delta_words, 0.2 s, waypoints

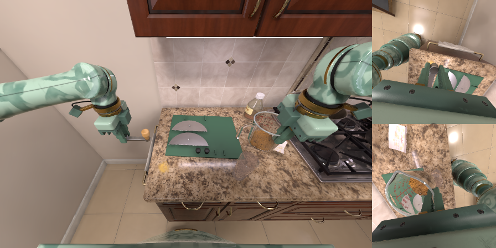R 275 290 229, 0 100 10, 0 10 -100, 4. L -221 349 284, 0 100 0, 1 0 100, 21. Base. Head 0 45. Camera 593, 0 71 71, 100 0 0

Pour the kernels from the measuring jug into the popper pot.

R right 1 up 2 near 1 tipaway 1 close 4 L right 1 up 1 near 1 tipaway 0 close 21 B500475500
